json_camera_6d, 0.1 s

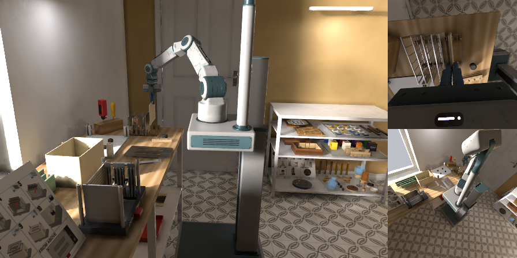R -275 -178 2026, -1 96 29, 100 3 -7, 3. Base. Camera 623, 1 -96 -29
{"arm": {"position": [-0.275, -0.178, 2.026], "rotation": [0.076, -0.289, 0.954, 0.997, 0.027, -0.071], "gripper": 0.003}, "base": [0.000, 0.000, 0.000]}

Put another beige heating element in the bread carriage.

{"arm": {"position": [-0.274, -0.227, 1.990], "rotation": [0.075, -0.289, 0.954, 0.997, 0.027, -0.070], "gripper": 0.000}, "base": [0.000, 0.000, 0.000]}
